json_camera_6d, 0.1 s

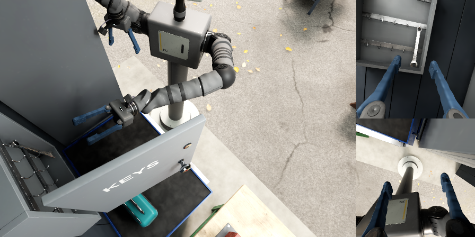R -256 -346 989, -3 44 90, -94 -33 12, 124. L -311 40 685, -73 43 -54, -64 -70 31, 74. Camera 1093, 4 -44 -90
{"right": {"position": [-0.256, -0.346, 0.989], "rotation": [-0.347, 0.839, -0.420, -0.937, -0.326, 0.123], "gripper": 0.124}, "left": {"position": [-0.311, 0.040, 0.685], "rotation": [0.249, -0.569, -0.784, -0.641, -0.704, 0.307], "gripper": 0.074}}

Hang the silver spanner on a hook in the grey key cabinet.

{"right": {"position": [-0.256, -0.346, 0.989], "rotation": [-0.347, 0.839, -0.420, -0.937, -0.327, 0.122], "gripper": 0.124}, "left": {"position": [-0.284, 0.020, 0.700], "rotation": [0.243, -0.570, -0.785, -0.636, -0.704, 0.315], "gripper": 0.080}}
